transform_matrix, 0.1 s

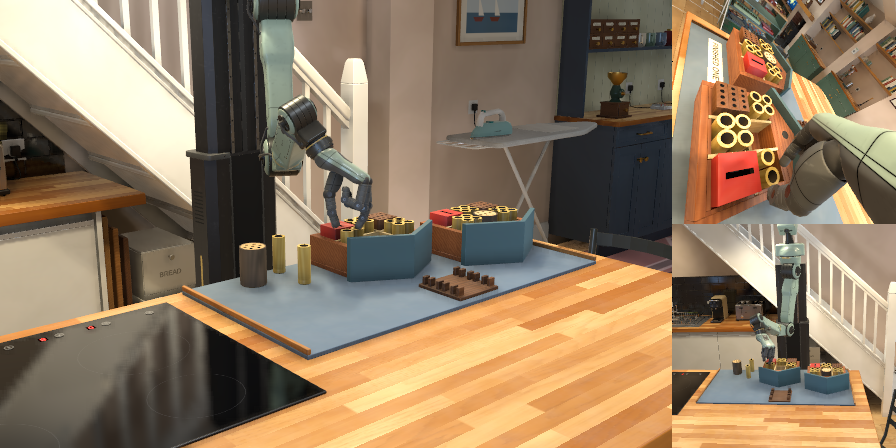R 511 -169 1058, 7 -15 -99, 77 63 -4, 19, tips 20 28 149, 20 80 150, 8 53 81, -13 51 71. Base. Camera 1713 -1405 1494, -69 68 -25, 71 71 0
matrix: -0.629 0.773 0.075 0.511 0.759 0.633 -0.153 -0.169 -0.166 -0.039 -0.985 1.058; gripper: 0.019; thumb: 0.020 0.028 0.149; index: 0.020 0.080 0.150; middle: 0.008 0.053 0.081; ring: -0.013 0.051 0.071
base: 0.000 0.000 0.000

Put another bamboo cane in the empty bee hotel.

matrix: -0.626 0.774 0.095 0.508 0.755 0.632 -0.176 -0.185 -0.197 -0.038 -0.980 1.070; gripper: 0.026; thumb: 0.019 0.024 0.149; index: 0.019 0.087 0.150; middle: 0.008 0.052 0.084; ring: -0.013 0.049 0.075
